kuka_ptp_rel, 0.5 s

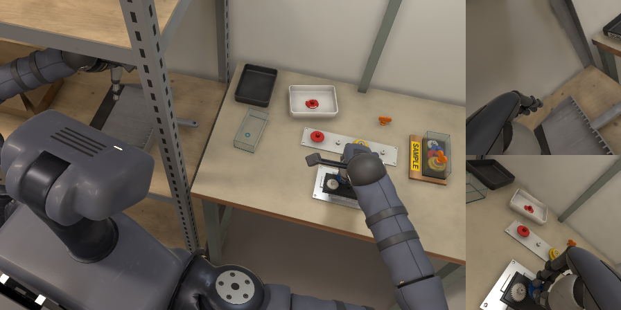R joints 67 76 -63 120 67 -65 35, 505 -315 63, 1 0 -100, 98 19 0, 1, tips 15 37 124, 24 53 126, 6 53 125, -10 40 62, -21 40 56. L joints 65 68 -52 125 58 -89 59, 498 300 100, 0 0 -100, -98 -18 0, 96, tips 15 12 123, 21 -106 124, 4 -106 125, -12 -107 122, -28 -104 102. Torso joints 533. Camera -77 -306 982, 47 24 -85, 44 -90 0

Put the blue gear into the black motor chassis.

R: PTP_REL {A1 -0.41, A2 -0.10, A3 -0.22, A4 0.10, A5 -0.57, A6 0.38, A7 0.35}
R: GRIP(0.0)
